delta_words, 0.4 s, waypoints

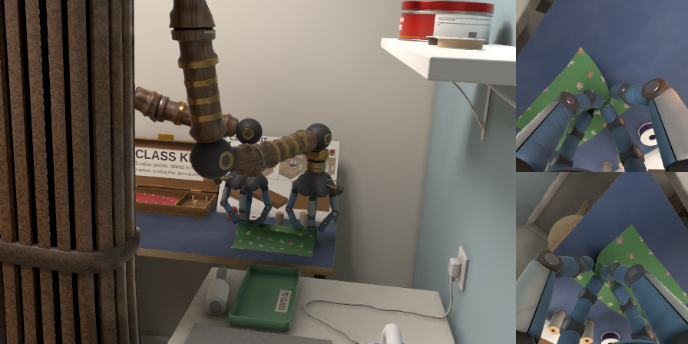R 193 604 1674, 0 100 0, -99 0 15, 48, tips 0 -30 179, 9 0 178, 0 38 179, -10 0 178. L -15 604 1707, 0 100 0, -99 0 16, 47, tips 0 30 179, 10 0 178, 0 -37 179, -10 0 178. Base. Camera 673, 1 25 97, 100 -4 0

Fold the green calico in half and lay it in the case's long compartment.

R left 6 up 29 away 4 tipnear 1 tipright 3 close 1i496500498m500500500r504500498 L left 5 up 29 away 4 tipaway 1 tipleft 3 open 1t500500500i496500498m500500500r504500498 B500500500
